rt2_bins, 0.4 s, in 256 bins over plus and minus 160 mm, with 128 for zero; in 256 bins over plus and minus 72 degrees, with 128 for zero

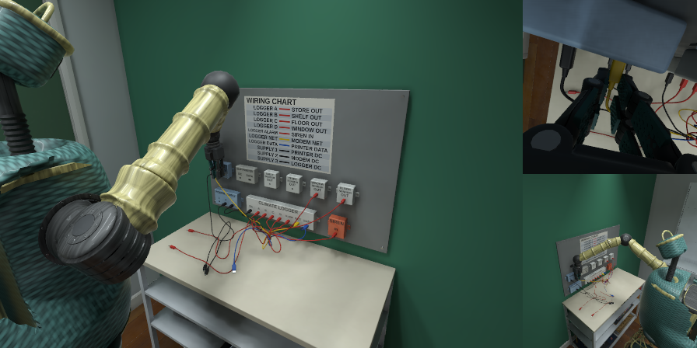R 843 178 286, 11 0 -99, 1 -100 0, 14. Camera -180 -747 766, 79 52 -34, 54 -84 -2

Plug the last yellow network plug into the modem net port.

0 127 128 128 128 128 128 194
